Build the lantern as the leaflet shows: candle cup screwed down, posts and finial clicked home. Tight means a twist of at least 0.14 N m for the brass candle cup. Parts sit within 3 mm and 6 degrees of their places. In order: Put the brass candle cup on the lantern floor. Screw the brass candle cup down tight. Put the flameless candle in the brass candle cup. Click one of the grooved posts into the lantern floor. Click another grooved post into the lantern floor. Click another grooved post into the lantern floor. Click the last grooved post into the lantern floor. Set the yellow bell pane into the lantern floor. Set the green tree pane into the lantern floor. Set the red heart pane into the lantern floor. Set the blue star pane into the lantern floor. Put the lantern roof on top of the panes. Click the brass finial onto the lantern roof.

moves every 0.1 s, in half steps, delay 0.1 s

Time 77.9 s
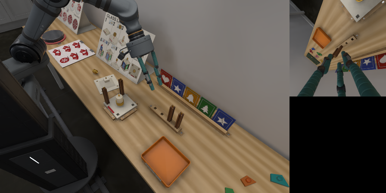C549 R516621374537582456447558562038e433543401

R557568463501496498500
R535554478
R516530491
R506512500
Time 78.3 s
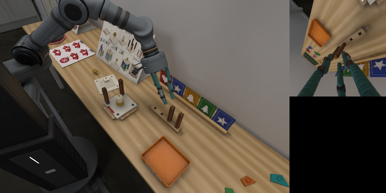C549 R529633366537582457446557561038e446553395

R502506501
hold
hold
R500500500
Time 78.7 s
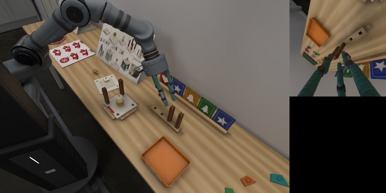C549 R530635365539582457446558561038e447554395

hold
R503502499
R509512493
R518526485
R519536481
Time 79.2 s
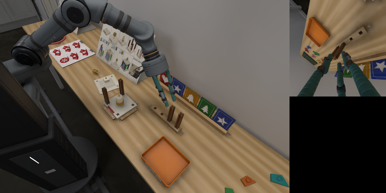C549 R531636365539582457446558561038e447555394

R516538484
R510528489
R507516492498500499462
R504508495
